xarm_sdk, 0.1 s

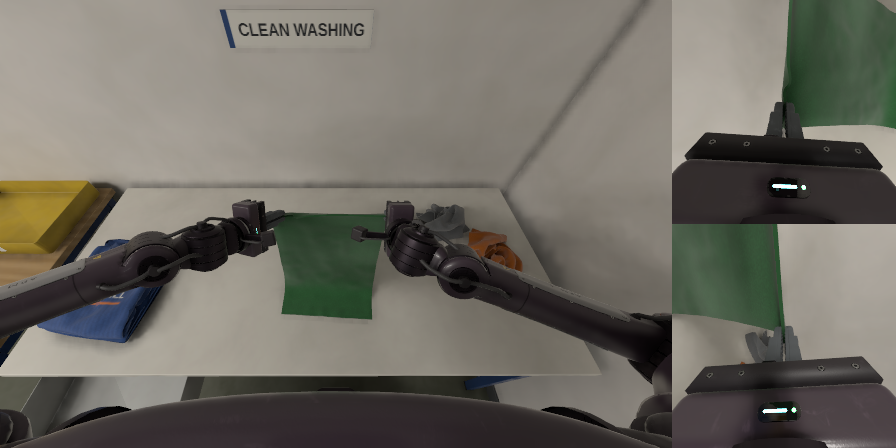R 527 -128 1162, 83 0 -56, 56 0 83, 3. L 527 140 1161, 75 -42 -50, -55 0 -83, 4. Base. Head 0 52. Camera 131 2 1640, 61 0 -79, 0 -100 0
right.set_servo_cartesian([527.4, -127.5, 1161.7, 123.9, 0.1, 90.2])
right.set_gripper_position(27)
left.set_servo_cartesian([526.9, 140.2, 1161.1, -121.2, -13.4, -111.1])
left.set_gripper_position(31)
base.move(0.0, 0.0, 0.0)
head.move(0.0, 52.0)

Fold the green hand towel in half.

right.set_servo_cartesian([519.9, -128.9, 1161.3, 124.0, 0.1, 90.2])
right.set_gripper_position(47)
left.set_servo_cartesian([519.7, 140.3, 1161.5, -121.2, -13.3, -110.9])
left.set_gripper_position(0)
base.move(6.8, 0.2, 0.0)
head.move(-0.1, 52.0)
